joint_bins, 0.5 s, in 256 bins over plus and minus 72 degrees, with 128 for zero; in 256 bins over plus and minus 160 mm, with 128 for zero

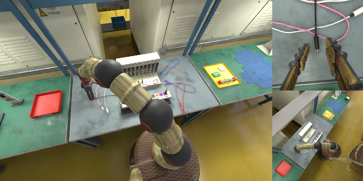R joints -35 38 31 63 12 47 -63, 583 443 68, -7 13 -99, -100 -1 7, 39. Torso joints 246. Base. Camera 45 181 922, 50 -12 -86, -23 -97 1

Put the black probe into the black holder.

128 133 129 126 129 124 123 41 128 128 128 128
